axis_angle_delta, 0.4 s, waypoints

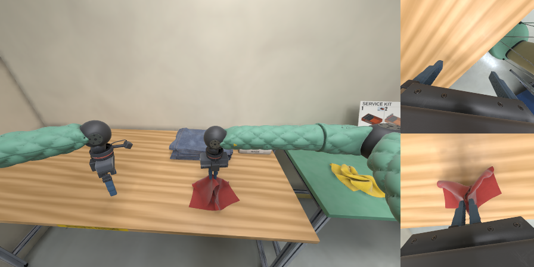R 615 -25 925, 0 0 -100, 12 -99 0, 10. L 522 364 978, -9 -1 -100, -86 -50 8, 108. Base. Head 3 33. Camera 151 8 1456, 83 4 -55, 5 -100 0

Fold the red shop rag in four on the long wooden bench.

right position: 0.0 0.0 3.9; rotation: 0.07 0.43 0.90 0.5; gripper: 0.6
left position: 0.0 0.0 0.1
base: 0.0 0.0 0.0
